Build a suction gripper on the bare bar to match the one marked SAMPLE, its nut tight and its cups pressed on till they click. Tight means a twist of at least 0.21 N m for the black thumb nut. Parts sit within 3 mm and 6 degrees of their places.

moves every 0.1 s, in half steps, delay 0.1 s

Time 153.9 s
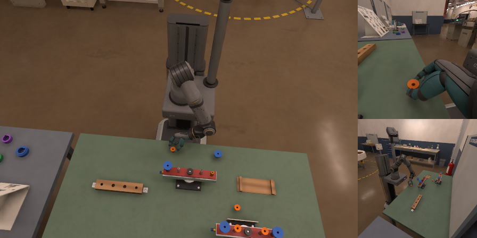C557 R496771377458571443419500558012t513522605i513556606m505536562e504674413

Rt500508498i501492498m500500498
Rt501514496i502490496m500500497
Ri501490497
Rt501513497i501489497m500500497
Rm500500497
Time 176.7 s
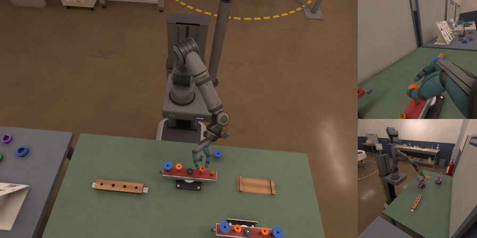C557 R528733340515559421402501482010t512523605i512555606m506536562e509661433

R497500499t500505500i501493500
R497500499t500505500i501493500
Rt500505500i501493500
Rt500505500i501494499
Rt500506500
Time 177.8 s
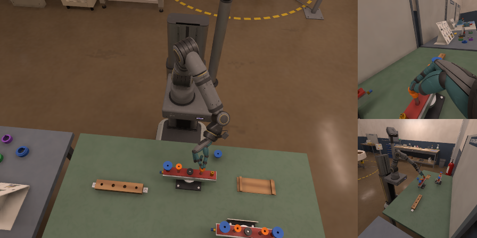C557 R528733340515559421402501482000t513533605i514542605m506536560e508661433

R500520500m500500498
R498526501m500500498
R497526499t500504499
Rt499510497i501490497m500501499
Rt500516494i503485494m500500498
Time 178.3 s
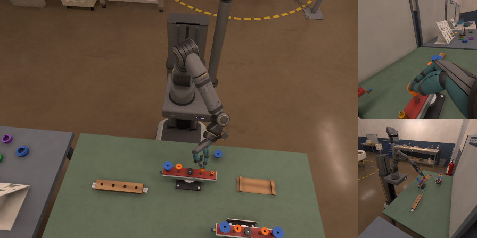C557 R528735340515558420402501482000t515533605i514541605m506537558e508662431

Rt500517493i503484493m500500497
Rt499517493
R499508498t498510496i501493497m500500498
R499498498m500501499
R499492498t497504498i500500499m500500501
R499486498t497492500i499512501m500500505
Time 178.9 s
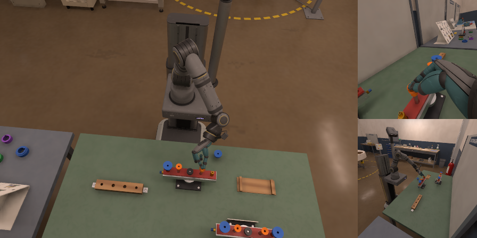C557 R528735340515559421402501482000t515533604i514541605m506537555e508662432

R499486496t498483500i499520501
R500486494t499483500i499520500m500500505
Rm500500502
Rm500500502
Rm500500502
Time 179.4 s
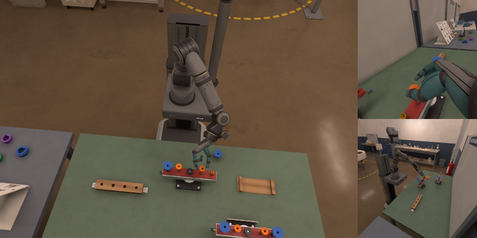C557 R528733339515559421402501482020t513517604i513562605m506536561e509662433

hold
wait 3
R498502501
R498510501
R498518501
R497524499
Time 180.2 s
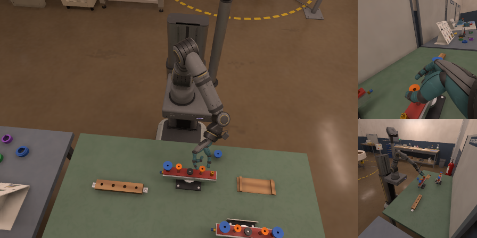C557 R528735339515559421402501482022t513516604i513563605m506536563e508662432

R497524499t500503500i500498500
R497518499t500505500i500496500
R500514500
R500506500t500504500i500496500
Rt500503500i500496500
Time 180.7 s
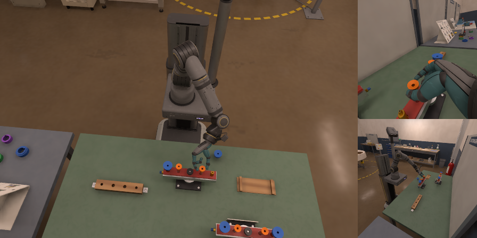C557 R528738339515559421402501483015t513521604i513559605m506536563e508663429

Rt500503500
Rt500503500i500496500
R497498499t500498500
R497496499t500502500i500498500
R497494499t500509498i501493498m500500498
R499492498t501516496i502488496m500500497
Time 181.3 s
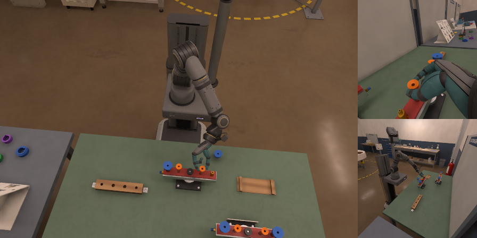C557 R528738339515560421402501482012t513522604i513556605m506536562e508663430

Rt501516495i502486495
Rt502517495i502485495m500500497
Ri502486496m500500497
hold
Rm500500497
hold
Rt503512497i502489497
R496496501t501504499i501496499m500500501
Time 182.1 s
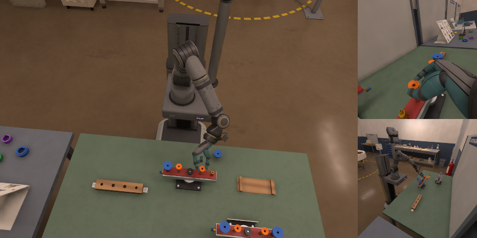C557 R528737339515560421402501483011t511523604i513556605m506537556e508663430

R497494503t500499500i500501500
Rt500499500i500501500
Rt501499500i500502500
Rt501498500i500502500
Rt501494500i500505500m500500501
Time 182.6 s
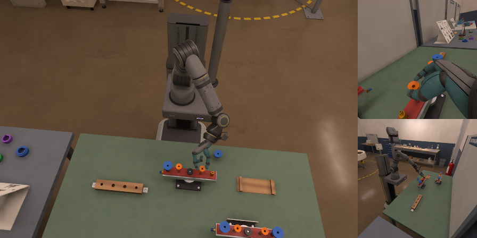C557 R528736339515559421402501482014t512521604i513558605m506537557e508662431

Rm500500503
Rm500500504
R498500501m500500504
R495490515t501494500i500506500
R493480533t501494500i500507500
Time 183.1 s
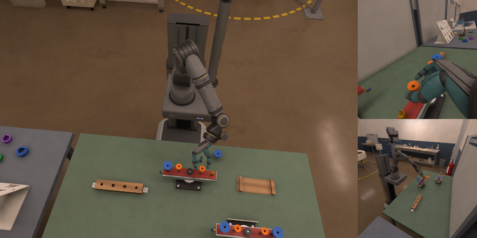C557 R528736340515559421402501482025t512513604i513565605m506536562e508662431

R498480556
R509494574503498501500t500497500
R527524582505496502500
R542550582507494502500
R551570583510494503500
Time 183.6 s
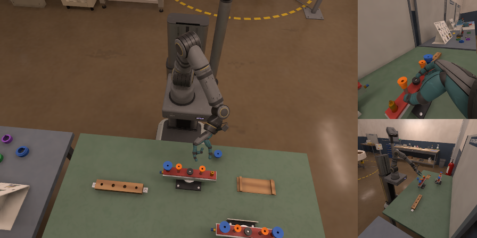C557 R532738354516561422402501480031t513509604i513569605m506536562e511659440

R556582584510494503500e509516451
R558584585510492503500e513524435
R560586584510492503500
R559584582510492503500
R556580579510492503500
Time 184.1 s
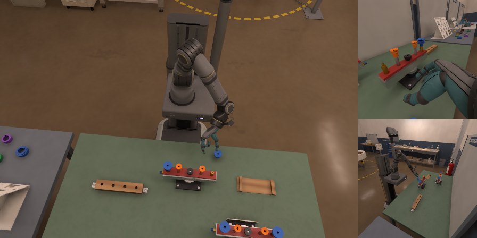C557 R543753368518565427403500476031t513509604i513569605m506536562e514664429

R547570567
R536554555505496502500
R522534534
R512518519503498501500
hold
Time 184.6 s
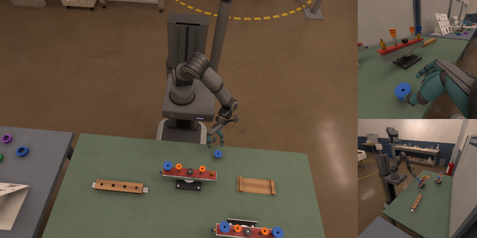C557 R550763378519568429404499474031t513509604i513569605m506536562e520670420

hold
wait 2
R502510489
R505518479
R507528469
R508532465t500504500i500497500
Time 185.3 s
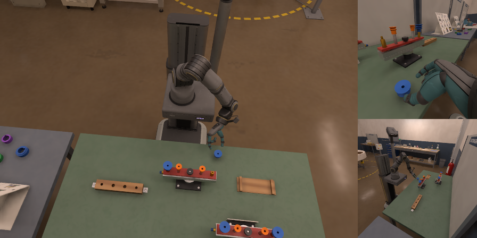C557 R551766377519568430404500473031t513509604i513569605m506536562e521672417

R508534465t500506500i500495500
R507532467i500495500
R506522476t500505500i500495500
Rt500504500i500495500
Rt500504500i500495500
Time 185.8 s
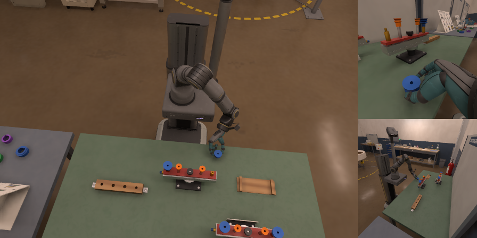C557 R552771371519568430404500473022t513515605i513563605m506536562e523677412

Rt500499500i500499500
Rt500504499i500496499
R497500499t500509498i501491498m500500498
Rt501513498i502489498m500500497
hold
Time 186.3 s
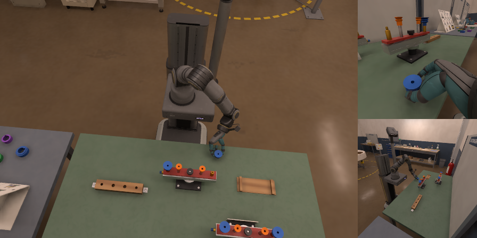C557 R552771371519568430404500473020t513517604i513561605m506537561e523677412

Rt501512498i501489498m500500497
Ri501488498m500500497
R497496499t501511498
R497478499m500500497
R498454494500502500500
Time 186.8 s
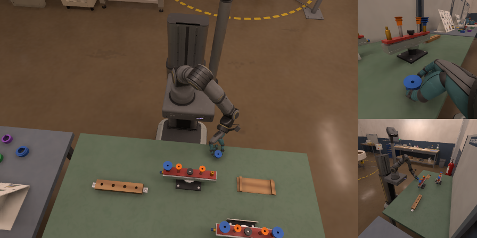C557 R552771371519568430404500473016t513519604i514559605m506537556e523677412

R492432479500512500500
R486416458500526500500t501511497m500500498
R480412437500538500500
R477412423499546498500
R475414418500550500500m500501499
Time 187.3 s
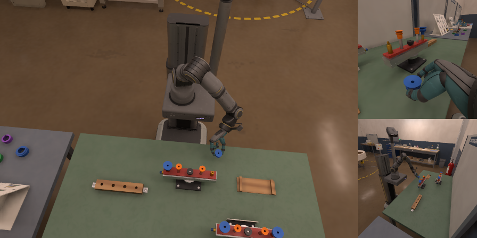C557 R550756363508568427401500489015t513520604i514558605m506537554e519671418

R473414414500552500500
R471414415500552500500
R473416414500552500500
R473416412500552500500
R472422416500550500500
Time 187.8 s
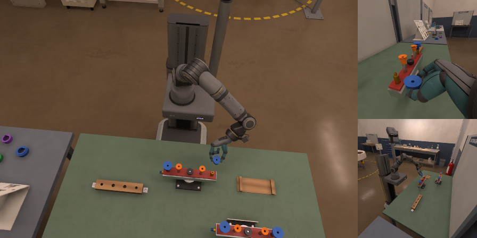C557 R544740347483569429403500523015t513521604i514558605m506538553e519675414

R476454432498540501500
R481488451498528501500
R490508474498516501500
hold
R496504495
